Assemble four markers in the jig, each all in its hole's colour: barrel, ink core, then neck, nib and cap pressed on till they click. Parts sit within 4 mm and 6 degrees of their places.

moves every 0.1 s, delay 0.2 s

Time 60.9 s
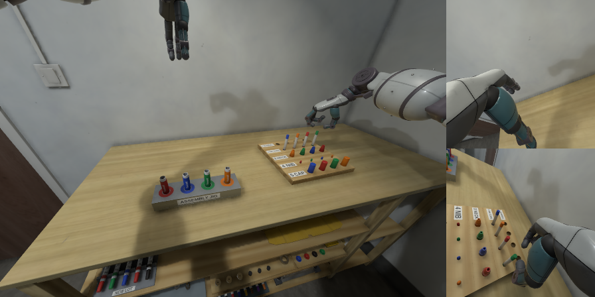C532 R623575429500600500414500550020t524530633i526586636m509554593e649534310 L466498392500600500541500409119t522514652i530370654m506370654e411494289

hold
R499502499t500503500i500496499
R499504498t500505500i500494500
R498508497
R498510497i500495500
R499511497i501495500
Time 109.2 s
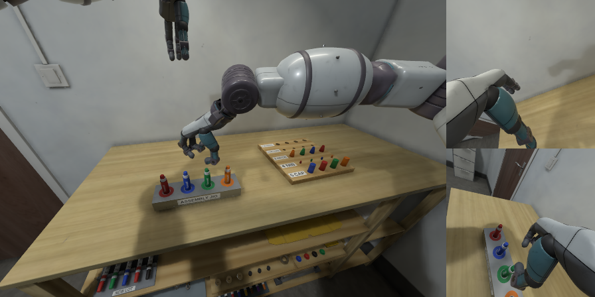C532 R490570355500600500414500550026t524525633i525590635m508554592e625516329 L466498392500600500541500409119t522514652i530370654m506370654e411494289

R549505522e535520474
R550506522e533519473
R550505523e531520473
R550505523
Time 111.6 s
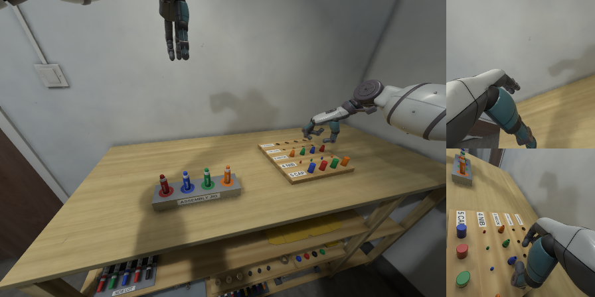C532 R618585412499600500414500550025t524527633i525590635m509554593e661541292 L466498392500600500541500409119t522514652i530370654m506370654e411494289

R516515507
R506512503
R501508501
hold
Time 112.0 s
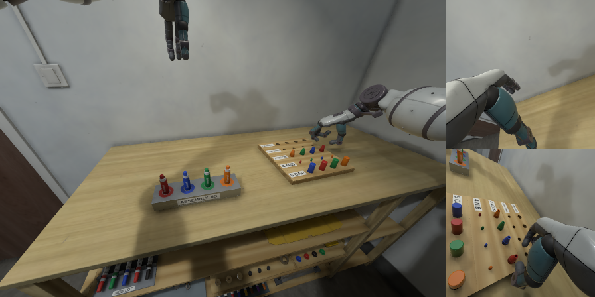C532 R626590415500600499414500550025t524527633i525590635m509554593e660540295 L466498392500600500542500409119t522514652i530370654m506370654e411494289

hold
hold
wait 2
R500503499t500504500i500496500
R499506497t500505500i500495500
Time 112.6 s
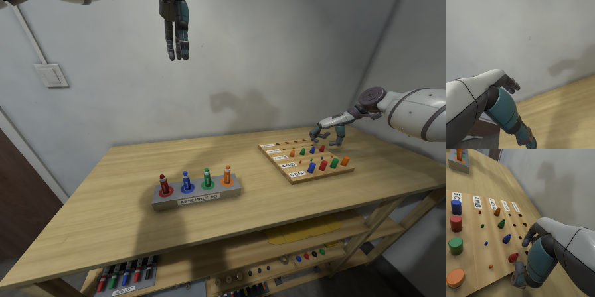C532 R626591415500600500414500550025t524527633i525590635m509554593e660540295 L466498392500600500541500409119t522514652i530370654m506370654e411494289

R499509496i501495500
R499512496t500503500i501495500
R499514497i501495500
R499514498t500502500i500495500
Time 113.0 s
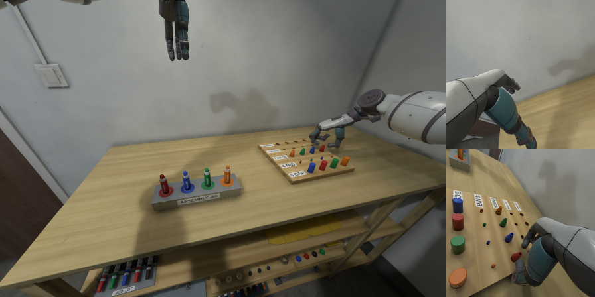C532 R626595414500600500414500550017t524532633i526584635m509554593e661541294 L466498392500600500541500409119t522514652i530370654m506370654e411494289

R499511499t499502500i500495500
R500507500t499503500i500495500
R500504500t500504500i501495500
Rt500504500i500495500
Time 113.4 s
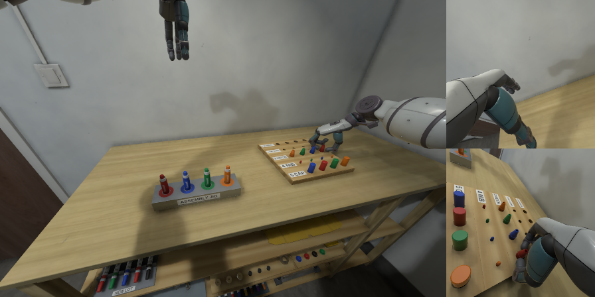C532 R626600414500600500414500550011t524535634i526577635m509554593e661542293 L466498392500600500541500409119t522514652i530370654m506370654e411494289

Ri500495500
Rt500500499i500499499
Rt501502498i501498498m500500497
Rt501503498i501498498m500499496
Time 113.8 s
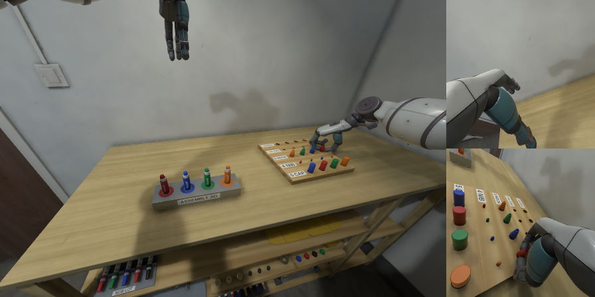C532 R626600414500600500414500550008t524536634i527574635m509554593e661542293 L466498392500600500541500409119t522514652i530370654m506370654e411494289

Rt501505499i501496499m500500496
R500500500t500504499m500500496
Rm500500496
Ri500496499m500500496
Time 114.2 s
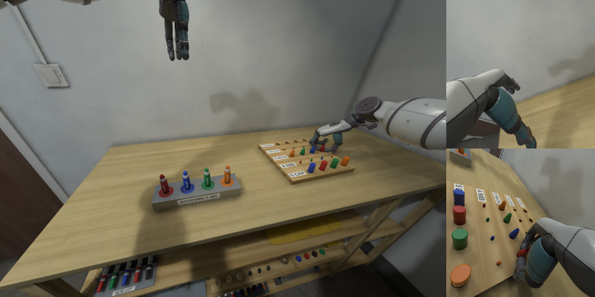C532 R626600414500600500414500550006t524537633i527574635m509554587e661542293 L466498392500600500541500409119t522514652i530370654m506370654e411494289

R500499500m500500496
R500494500
R498487500i501496498m500500496
R492476497
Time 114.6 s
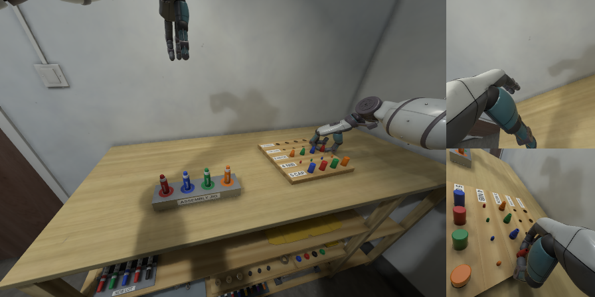C532 R626598413500600500414500550006t524537633i527574636m509554582e661542293 L466498392500600500541500409119t522514652i530370654m506370654e411494289

R483467493
R470468488m500502498
R458475484
R451484481
